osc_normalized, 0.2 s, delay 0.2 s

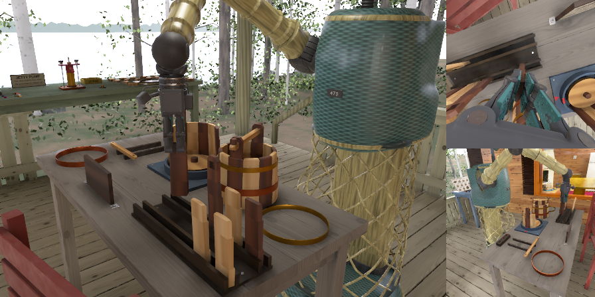R 846 -46 989, -2 -2 -100, -60 -80 2, 11. Base. Camera 1326 687 1271, -63 -71 -32, -75 66 1

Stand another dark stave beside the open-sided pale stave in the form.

[-0.080, -0.127, -0.002, 0.008, -0.005, 0.217, 0.99, 0.000, 0.000, 0.000]
